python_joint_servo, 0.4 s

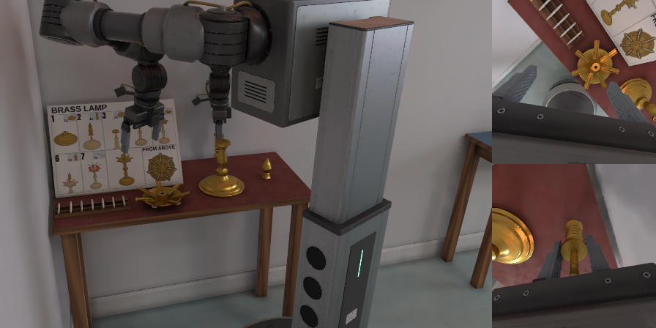R joints 80 10 -121 59 -56 7 -90, 601 -180 815, 0 0 -100, 81 -58 1, 35. L joints 93 32 -115 125 -72 -25 13, 457 234 943, 24 4 -97, 22 -98 1, 110. Torso joints 821. Base. Camera -706 910 1496, 66 -62 -42, -67 -74 4
right.servo_j([1.395, 0.178, -2.116, 1.030, -0.984, 0.122, -1.578])
right.gripper.move(0.035)
left.servo_j([1.616, 0.567, -2.003, 2.176, -1.251, -0.441, 0.233])
left.gripper.move(0.110)
torso.move(0.821)
base.move(0.000, 0.000, 0.000)

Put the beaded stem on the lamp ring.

right.servo_j([1.623, 0.225, -2.154, 1.386, -1.019, 0.144, -1.921])
right.gripper.move(0.000)
left.servo_j([1.616, 0.568, -2.004, 2.178, -1.251, -0.443, 0.233])
